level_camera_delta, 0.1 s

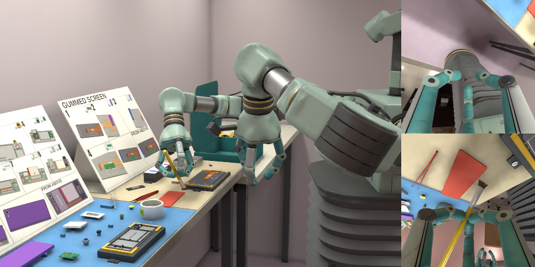R -64 390 1291, 9 81 -58, 95 -24 -19, 4, tips 0 -14 132, 5 6 131, -6 6 131. L 115 294 985, 2 97 26, -62 -19 76, 30, tips 0 23 147, 20 -12 146, -20 -11 146. Camera 458, 0 20 98, 100 1 0

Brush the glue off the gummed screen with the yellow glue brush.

R507485498504507510496t500512492i488490489m513490488 L500500500500500500499t500500499i500500500m500500500
